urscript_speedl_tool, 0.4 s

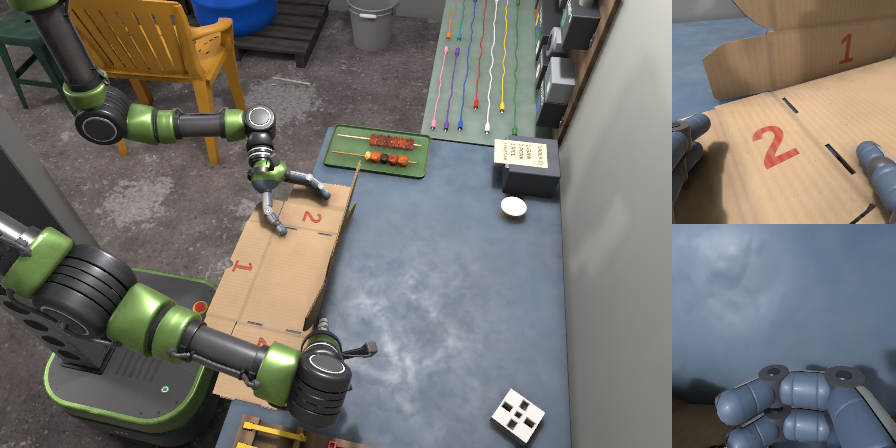R -28 882 341, 17 98 14, 26 9 -96, 64, tips 0 -102 127, 12 -21 98, -12 -22 97. L -108 886 726, 67 37 -64, -71 6 -70, 116, tips 0 66 145, 12 -64 147, -12 -70 145. Base. Camera 1684, -3 79 61, 100 4 0

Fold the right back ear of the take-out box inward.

speedl(in_tool([-0.045, 0.059, -0.042, -0.36, -0.01, 0.39]), a=5) # right
rq_move(126) # right
set_thumb([0.000, 0.000, 0.000]) # right
set_index([0.000, 0.000, 0.000]) # right
set_middle([0.000, 0.000, 0.000]) # right
speedl(in_tool([0.090, 0.127, 0.076, 0.43, -1.15, -0.47]), a=5) # left
rq_move(77) # left
set_thumb([0.000, -0.004, 0.000]) # left
set_index([0.000, 0.007, 0.000]) # left
set_middle([0.000, 0.006, -0.001]) # left
set_base([0.001, 0.000, 0.000])
